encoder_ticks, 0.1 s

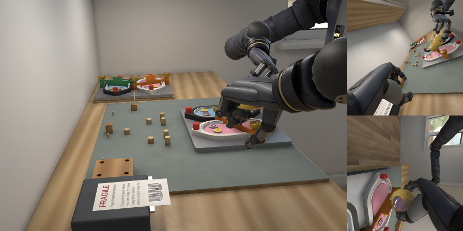R joints 57 31 -72 127 52 -51 -43, 411 76 117, 63 35 -69, -47 88 1, 53, tips 15 12 125, 24 80 125, 6 79 125, -10 43 56, -22 42 51. L joints 33 71 -25 86 128 -67 -67, 525 367 147, 19 -36 -91, -42 81 -41, 22, tips 15 -21 124, 15 -72 125, 6 -43 74, -10 -40 66, -22 -39 59. Torso joints 636. Base. Camera 683 869 360, -8 -94 -33, -99 10 -3
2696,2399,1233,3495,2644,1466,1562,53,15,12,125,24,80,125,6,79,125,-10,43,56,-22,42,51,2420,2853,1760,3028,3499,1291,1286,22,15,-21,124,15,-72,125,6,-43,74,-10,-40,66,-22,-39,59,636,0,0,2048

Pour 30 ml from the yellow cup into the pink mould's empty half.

2674,2408,1231,3512,2595,1484,1560,39,15,22,124,23,76,125,6,75,125,-10,43,56,-22,42,51,2420,2853,1760,3027,3499,1291,1286,22,15,-20,124,16,-73,125,6,-44,74,-10,-40,66,-21,-39,60,636,0,0,2048
